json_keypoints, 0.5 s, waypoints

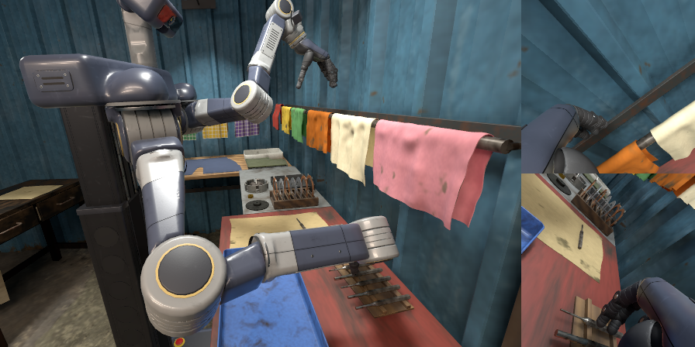R 508 -213 885, 21 22 -95, 19 95 26, 19, tips 15 30 124, 24 64 126, 6 64 125, -10 40 66, -21 39 59. L 521 115 1324, 0 0 -100, -100 0 0, 96, tips 15 12 123, 21 -106 124, 4 -106 125, -13 -107 122, -28 -104 102. Base. Camera 244 -713 1290, 9 95 -29, 99 -11 -5
{"right": {"points": [482.7, -239.6, 999.1, 504.6, -231.9, 879.7, 511.9, -194.6, 890.0], "thumb": [15.1, 29.5, 124.2], "index": [23.9, 63.9, 125.6], "middle": [6.3, 63.9, 125.4], "ring": [-9.8, 39.7, 65.8], "little": [-21.2, 38.9, 59.4]}, "left": {"points": [520.8, 114.6, 1443.9, 462.6, 114.9, 1324.0, 578.6, 114.9, 1323.8], "thumb": [15.0, 12.0, 123.1], "index": [21.1, -105.7, 124.2], "middle": [4.0, -106.2, 125.3], "ring": [-12.6, -106.9, 121.5], "little": [-28.2, -104.4, 102.2]}, "base": [0.0, 0.0, 0.000]}

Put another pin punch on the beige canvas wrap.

{"right": {"points": [535.4, -316.9, 981.9, 551.3, -304.0, 862.0, 548.6, -265.8, 872.3], "thumb": [14.9, 30.1, 124.3], "index": [23.8, 64.1, 125.5], "middle": [6.3, 64.0, 125.6], "ring": [-9.9, 40.1, 65.2], "little": [-20.9, 39.2, 59.0]}, "left": {"points": [521.1, 114.7, 1443.7, 462.8, 114.9, 1323.9, 578.8, 114.9, 1323.6]}, "base": [-0.2, 0.0, 0.000]}
